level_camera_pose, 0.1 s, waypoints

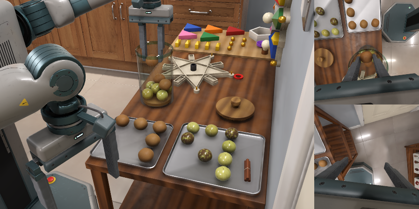R -159 470 402, 0 100 0, -67 0 -74, 128. L -36 451 937, -2 100 -6, -96 0 27, 43. Base. Camera 636, -3 56 83, 100 5 0
R460617350500600500433500426128 L491613484498600494404500527043 B500500500

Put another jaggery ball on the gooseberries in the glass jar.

R460617350500600500434500425128 L491628485498600493405500530040
